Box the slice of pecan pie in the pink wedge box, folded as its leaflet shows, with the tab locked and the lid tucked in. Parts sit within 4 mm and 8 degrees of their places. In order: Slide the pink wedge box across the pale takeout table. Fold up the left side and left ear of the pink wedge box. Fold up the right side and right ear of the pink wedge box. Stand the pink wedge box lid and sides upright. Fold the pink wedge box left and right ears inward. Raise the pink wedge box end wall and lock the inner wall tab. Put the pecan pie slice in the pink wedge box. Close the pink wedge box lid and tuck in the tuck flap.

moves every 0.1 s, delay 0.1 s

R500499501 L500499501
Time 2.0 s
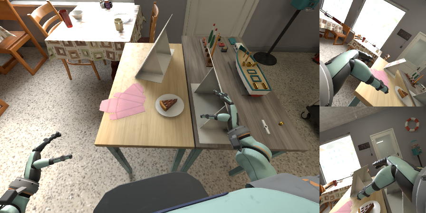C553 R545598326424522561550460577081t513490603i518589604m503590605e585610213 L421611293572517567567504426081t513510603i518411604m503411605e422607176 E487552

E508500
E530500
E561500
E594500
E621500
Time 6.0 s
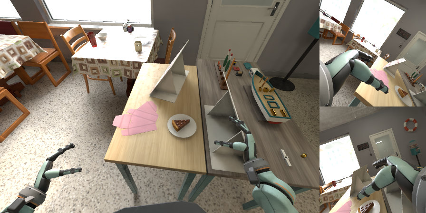C546 R555601318432521570559460570081t513490603i518589604m503590605e581613201 L428613300580518558558504419081t513510603i518411604m503411605e416609183 E494545

B495536475
B494542471
B493548467
B493554464
B493558461
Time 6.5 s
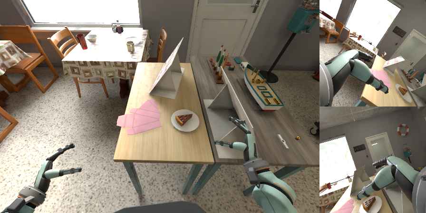C546 R555600318432521570559460570081t513490603i518589604m503590605e584613203 L428613300580517558558504419081t513510603i518411604m503411605e419609183 E494545

B492562457
B492565455
B492568454
B491569453
B491569453
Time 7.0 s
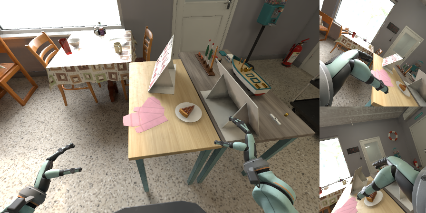C546 R556600318432522570559460570081t513490603i518589604m503590605e582613201 L429613300580517558558504419081t513510603i518411604m503411605e416609184 E494545

B492569453
B492568453
B492566455
B492564457
B492560459
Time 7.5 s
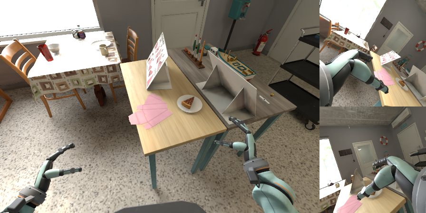C546 R556600319432522570559460570081t513490603i518589604m503590605e586613204 L429614301580517558558504419081t513510603i518411604m503411605e421610184 E494545

B492556462
B493551465
B494545469
B495539473
B496533477
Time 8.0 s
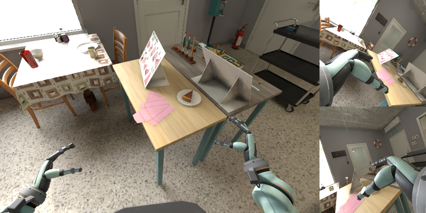C546 R556600319432522570559460570081t513490603i518589604m503590605e586613203 L429614301580517558558504419081t513510603i518411604m503411605e420609184 E494545

B496526482
B497519488
B498511493
B500505496
B502505496
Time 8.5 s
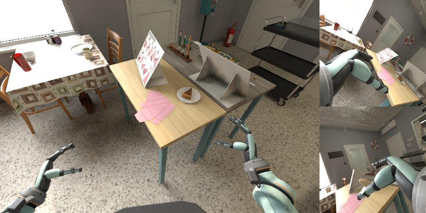C546 R556600318432522570559460570081t513490603i518589604m503590605e583613201 L429614300580517558558504419081t513510603i518411604m503411605e417609185 E494545

B505510491
B509517484
B513525477
B517532471
B520538466
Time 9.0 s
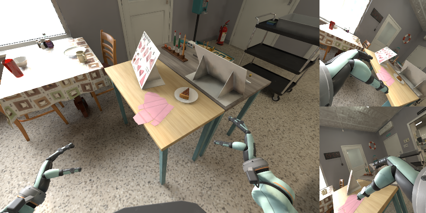C546 R555600319432521570559460570081t513490603i518589604m503590605e582613202 L428613301580517558558504419081t513510603i518411604m503411605e417610183 E494545

B523544461
B526548456
B528552452
B530555449
B532558447
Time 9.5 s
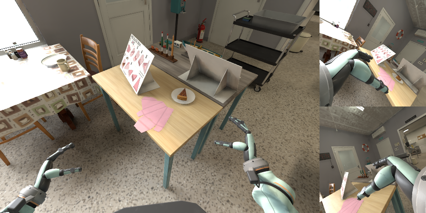C546 R555600319432521570559460570081t513490603i518589604m503590605e581613202 L428613301580517558558504419081t513510603i518411604m503411605e415610185 E494545

B532560445
B533561444
B533561445
B533560445
B531557447
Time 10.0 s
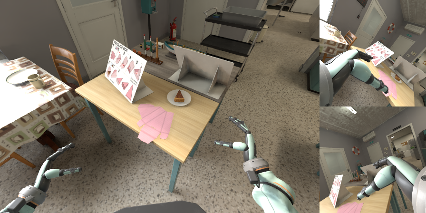C546 R556600319432522570559460570081t513490603i518589604m503590605e583613201 L429614301580517558558504419081t513510603i518411604m503411605e417610185 E494545

B530555450
B528552453
B525548457
B523543461
B520537466
